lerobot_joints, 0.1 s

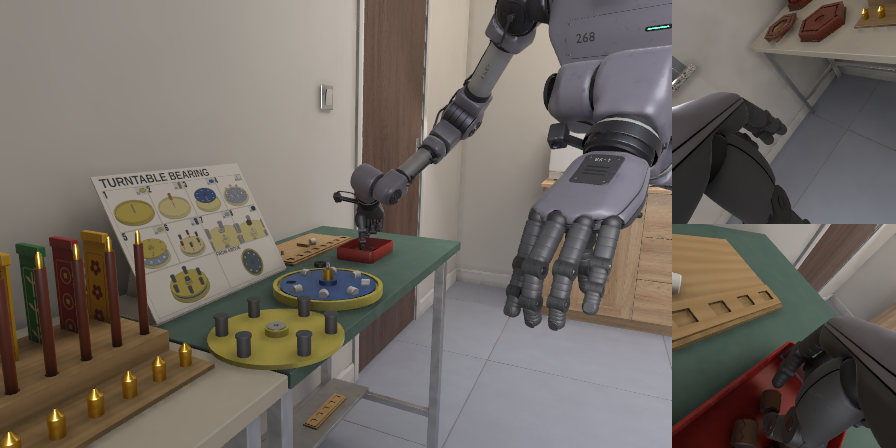R joints -31 43 88 17 -86 142, 135 -626 28, 0 0 -100, -71 -71 0, 13, tips 15 27 124, 22 66 125, 5 43 73, -11 41 64, -27 38 59. L joints 23 -11 88 -12 -74 0, 603 194 204, 0 0 -100, -100 0 0, 96, tips 15 12 123, 26 -105 124, 5 -106 125, -16 -106 122, -40 -102 103. Torso joints 573. Base. Camera 1047 419 360, -60 -78 -19, -79 61 1
{"right_j1.pos": -30.9, "right_j2.pos": 42.9, "right_j3.pos": 88.1, "right_j4.pos": 17.5, "right_j5.pos": -85.6, "right_j6.pos": 142.2, "right_grip.pos": 13, "right_thumb_x.pos": 14.7, "right_thumb_y.pos": 26.7, "right_thumb_z.pos": 123.7, "right_index_x.pos": 22.2, "right_index_y.pos": 66.3, "right_index_z.pos": 125.4, "right_middle_x.pos": 5.0, "right_middle_y.pos": 43.0, "right_middle_z.pos": 73.0, "right_ring_x.pos": -11.4, "right_ring_y.pos": 40.7, "right_ring_z.pos": 64.1, "right_little_x.pos": -27.1, "right_little_y.pos": 37.8, "right_little_z.pos": 58.7, "left_j1.pos": 22.9, "left_j2.pos": -11.5, "left_j3.pos": 88.0, "left_j4.pos": -11.6, "left_j5.pos": -73.9, "left_j6.pos": 0.5, "left_grip.pos": 100, "left_thumb_x.pos": 15.0, "left_thumb_y.pos": 12.0, "left_thumb_z.pos": 123.1, "left_index_x.pos": 25.9, "left_index_y.pos": -105.4, "left_index_z.pos": 124.4, "left_middle_x.pos": 5.0, "left_middle_y.pos": -106.2, "left_middle_z.pos": 125.3, "left_ring_x.pos": -16.1, "left_ring_y.pos": -106.3, "left_ring_z.pos": 121.7, "left_little_x.pos": -39.7, "left_little_y.pos": -102.0, "left_little_z.pos": 103.2, "t1.pos": 573.2, "forward.pos": 0.0, "left.pos": 0.0, "turn_left.pos": 0.0}

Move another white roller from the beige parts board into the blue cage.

{"right_j1.pos": -33.9, "right_j2.pos": 46.6, "right_j3.pos": 92.1, "right_j4.pos": 21.0, "right_j5.pos": -86.7, "right_j6.pos": 144.8, "right_grip.pos": 16, "right_thumb_x.pos": 14.7, "right_thumb_y.pos": 25.4, "right_thumb_z.pos": 123.7, "right_index_x.pos": 22.1, "right_index_y.pos": 67.2, "right_index_z.pos": 125.4, "right_middle_x.pos": 5.0, "right_middle_y.pos": 43.0, "right_middle_z.pos": 74.0, "right_ring_x.pos": -11.5, "right_ring_y.pos": 40.2, "right_ring_z.pos": 65.4, "right_little_x.pos": -27.3, "right_little_y.pos": 37.9, "right_little_z.pos": 58.8, "left_j1.pos": 22.9, "left_j2.pos": -11.5, "left_j3.pos": 88.0, "left_j4.pos": -11.6, "left_j5.pos": -73.9, "left_j6.pos": 0.5, "left_grip.pos": 100, "left_thumb_x.pos": 15.0, "left_thumb_y.pos": 12.0, "left_thumb_z.pos": 123.1, "left_index_x.pos": 25.9, "left_index_y.pos": -105.4, "left_index_z.pos": 124.4, "left_middle_x.pos": 5.0, "left_middle_y.pos": -106.2, "left_middle_z.pos": 125.3, "left_ring_x.pos": -16.1, "left_ring_y.pos": -106.3, "left_ring_z.pos": 121.7, "left_little_x.pos": -39.7, "left_little_y.pos": -102.0, "left_little_z.pos": 103.2, "t1.pos": 573.2, "forward.pos": 0.1, "left.pos": 0.0, "turn_left.pos": 0.0}
